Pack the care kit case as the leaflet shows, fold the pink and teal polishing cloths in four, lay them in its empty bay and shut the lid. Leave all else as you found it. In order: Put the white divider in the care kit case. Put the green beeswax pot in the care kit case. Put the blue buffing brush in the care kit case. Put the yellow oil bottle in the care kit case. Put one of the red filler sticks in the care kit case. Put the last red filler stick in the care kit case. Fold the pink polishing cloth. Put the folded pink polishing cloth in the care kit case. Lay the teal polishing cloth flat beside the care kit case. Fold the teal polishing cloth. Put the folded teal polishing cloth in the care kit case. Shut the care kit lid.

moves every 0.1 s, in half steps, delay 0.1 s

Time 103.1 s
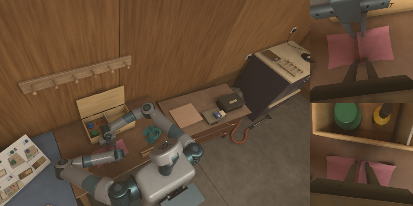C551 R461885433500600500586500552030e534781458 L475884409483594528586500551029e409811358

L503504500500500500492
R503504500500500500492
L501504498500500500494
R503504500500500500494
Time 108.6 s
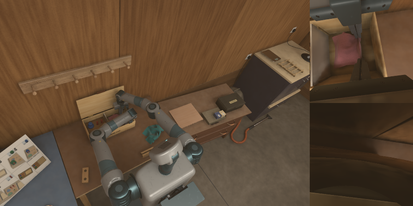C551 R479880515500600500586500551003e544789464 L493879491484595527586500551004e452800406

hold
L501502496
hold
R503498497
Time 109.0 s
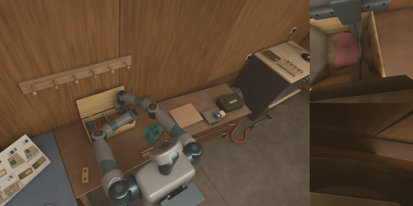C551 R480881515500600500586500551003e545790464 L494880492484595528586500551004e454801407

R501496496 L500500497
R496488492 L494490492
R489474488 L486478489
R477454481 L474458481
R467438473 L466440475
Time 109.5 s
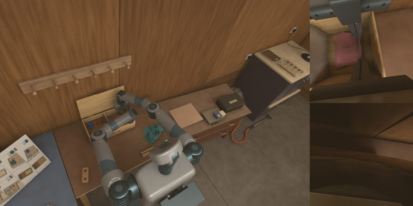C551 R479880515500600500586500551003e544789464 L493879491483595528586500551004e453800406

R460428467 L460428470
R457424467 L454424468e445458481
R455424466 L454424468e445456479
R452426466 L452428466e446456477
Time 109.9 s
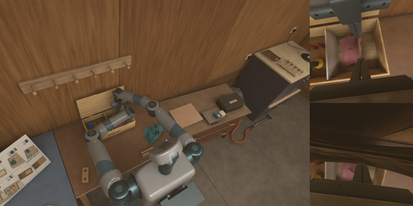C551 R473869511500600500586500551003e542782464 L486868487484594528586500551004e444795403

R452430464 L452430466e449456477
R451432465 L448432466e449464471
R448438463 L447438464e450464470
R448448463 L445448463e451476465
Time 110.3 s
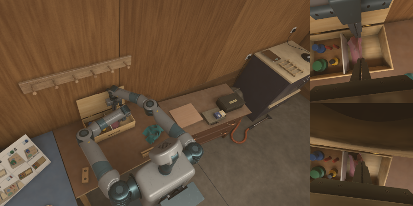C551 R464857506500600500586500551003e536776460 L478857482484595528586500551004e434787399

R454462465 L452462466499500502500e460480470
R464476471 L463476473
R481486482 L479486485
hold
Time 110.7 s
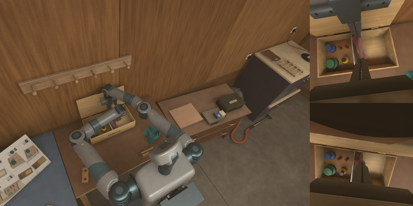C551 R455850500500600499586500551003e524774450 L469849477484595528586500551004e426783393

hold
L504498498
Re505502504
hold
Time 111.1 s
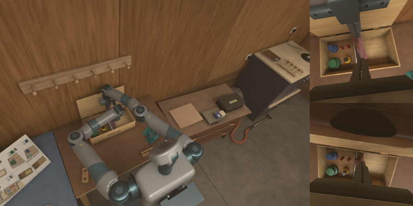C551 R453849500500600499586500551003e520775446 L468849476483595528586500551004e425782392

hold
hold
hold
hold
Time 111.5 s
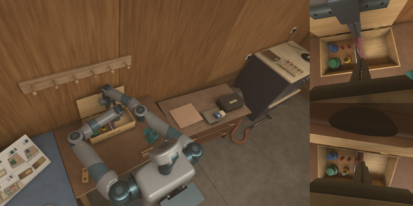C551 R453849499500600499586500551003e520775446 L468849476483595528586500551004e425782392

hold
hold
hold
hold
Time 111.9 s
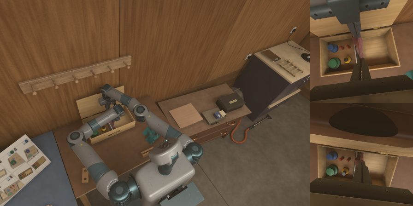C551 R453849499500600499586500551003e520775446 L468849476483595528586500551004e425782392

hold
hold
hold
hold
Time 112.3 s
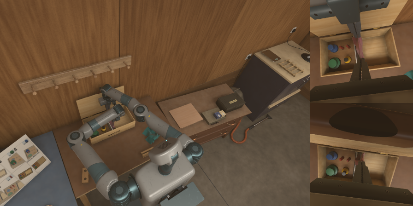C551 R453849499500600499586500551003e520775446 L468849476483595528586500551004e425782392

hold
hold
hold
hold
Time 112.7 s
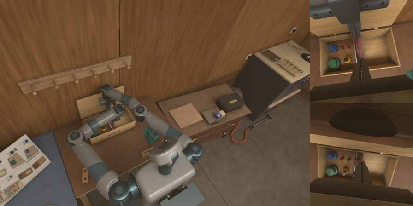C551 R453849499500600499586500551003e520775446 L468849476483595528586500551004e425782392

hold
hold
hold
R503504490 L496506492
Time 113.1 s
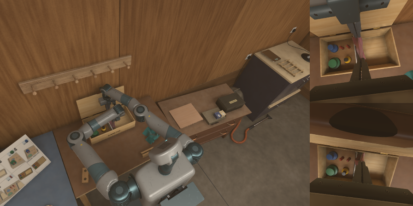C551 R453849499500600499586500551003e520775446 L468849476483595528586500551004e425782392

R500512484 L492512488
R504520488e504514501 L498520490
R518524500e532510531 L513524500
R538524513502500501500e562502563 L533526514
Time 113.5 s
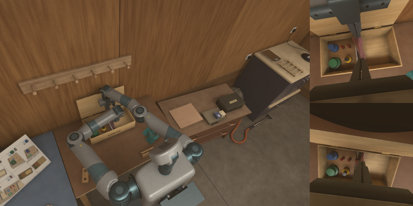C551 R453851498500600500586500551003e519776445 L467850475483595528586500551004e424784391

R557522525e574504573 L551526526
R564526529e573508565 L560528531
R564534529 L562534532
R558544527 L556544530
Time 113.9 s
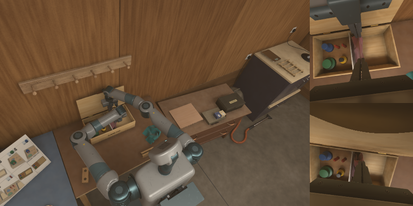C551 R459856502500600500586500551003e532776457 L473855478483595527586500551004e429786395

R554550526 L553552527
R549556525 L549558525
R549558525 L548560526
R549558525 L549560525
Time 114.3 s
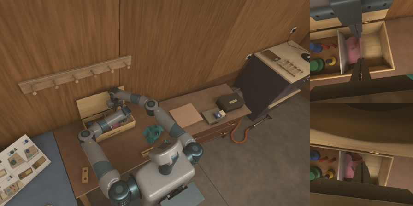C551 R467863506500600500586500551003e540780463 L481862483483595527586501551004e438792400

R551558523 L549560525e559534525
R548556524 L549558525e561528526
R546550522 L545552524e559528522
R539540519 L539540522
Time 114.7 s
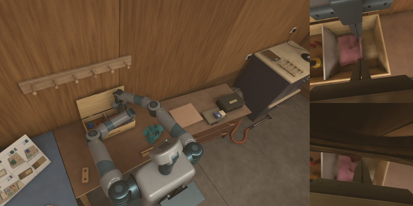C551 R476875512500600500586500551003e546785466 L490874488483595527586501551004e447797404

R531526515 L531528515
R519514505 L521516506
hold
hold
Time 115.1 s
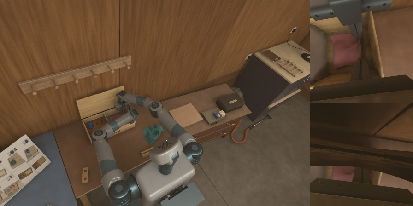C551 R482881515500600500586500551003e549789467 L495880491483595527586501551004e455801407

hold
hold
R503498497500500500524 L501500498500500500522
R504498498 L501498498
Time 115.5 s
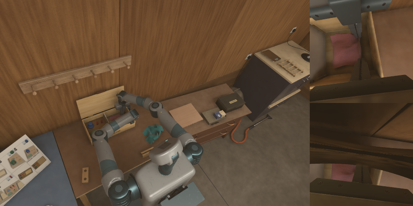C551 R482881515500600500586500551003e549789467 L495880491483595528586501551004e455801407

R512492502 L509492505
R517480504 L516478508
R517450504 L519448505501500498500
R512422502 L514418496
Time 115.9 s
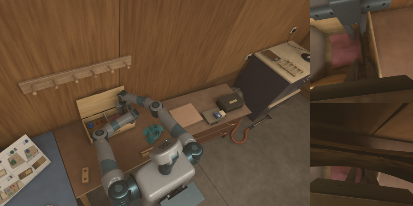C551 R483880516500600500586500551027e550788468 L497880492483595528586501551026e456801408

R504398498 L509396486e479446506
R505388494 L502388478500502500500e472438503
R525394482500506500500 L488398454501514496500e437446482
R555408470500510500500 L470412426502526491500
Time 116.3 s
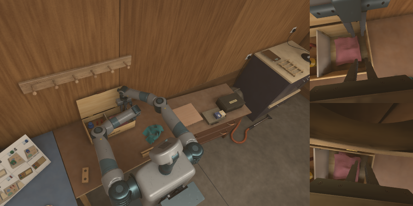C551 R484866516500600500586500551027e556779472 L499864491484594528586500551026e453793409

R591434455500516500500 L448438399504540488500
R612460442498520499500e636452539 L435456380506548487500e400496439
R623484428498524499500e641464530 L430470368505554484500e343500370
R627502417497524500500e636476520 L427474361507558482500e347500349
